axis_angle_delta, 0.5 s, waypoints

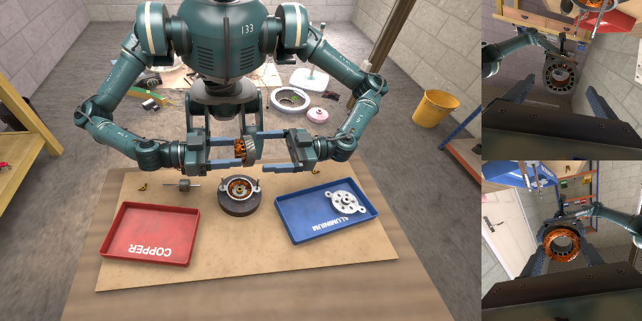R 451 -2 203, 1 100 0, -100 1 -6, 64. L 455 70 203, -1 -100 1, 100 -1 -1, 99. Base. Camera 833 -47 633, -63 10 -77, 11 99 4

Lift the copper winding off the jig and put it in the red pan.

right position: 0.0 0.0 0.1; rotation: 0.97 -0.12 0.21 0.3; gripper: 5.4
left position: -0.5 -3.5 -0.5; rotation: -0.53 0.15 0.84 7.7
base: 0.0 0.0 0.0
